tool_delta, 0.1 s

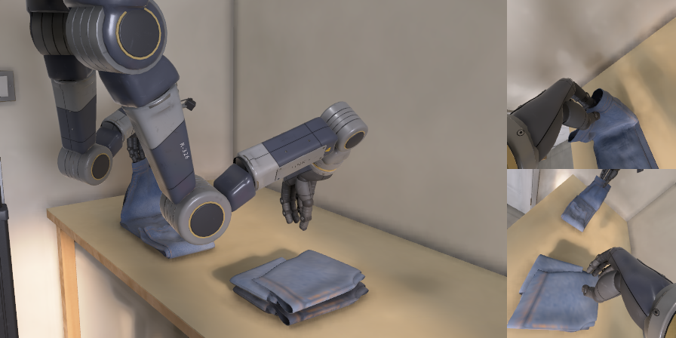R 93 375 1080, 0 100 0, -46 0 89, 27, tips 15 26 125, 21 68 125, 4 68 125, -13 68 122, -27 70 109. L -290 377 1566, 0 100 0, 60 0 -80, 1, tips 16 -34 125, 22 -51 126, 5 -50 127, -13 -47 121, -27 -49 109. Base. Camera 533, 0 24 97, 100 -1 0

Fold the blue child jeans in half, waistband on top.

R500500500500500500499t500500500i500500500m500501500r500500500l500500500 L500522489500500500499t503465482i497521490m500512493r500501500l500500500 B500500500
